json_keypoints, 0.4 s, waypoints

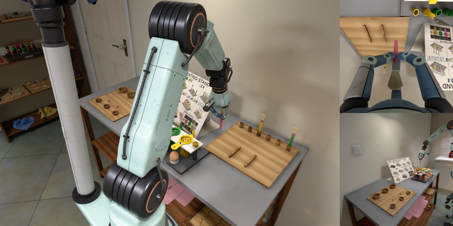R 519 111 1047, 27 1 -96, 50 85 15, 7, tips 0 -13 146, 9 5 146, -10 6 146. Base. Camera -191 -312 1596, 57 61 -55, 72 -70 -2
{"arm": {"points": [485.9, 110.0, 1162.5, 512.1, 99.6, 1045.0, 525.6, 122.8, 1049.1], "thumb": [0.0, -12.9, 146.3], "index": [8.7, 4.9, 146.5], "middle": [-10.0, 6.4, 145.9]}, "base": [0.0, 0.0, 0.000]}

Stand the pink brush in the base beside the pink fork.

{"arm": {"points": [420.2, 253.0, 1196.5, 443.0, 245.9, 1078.5, 453.1, 262.9, 1081.2], "thumb": [0.0, -4.2, 141.9], "index": [-1.7, -2.6, 139.5], "middle": [0.5, 1.1, 140.1]}, "base": [0.0, 0.1, 0.000]}
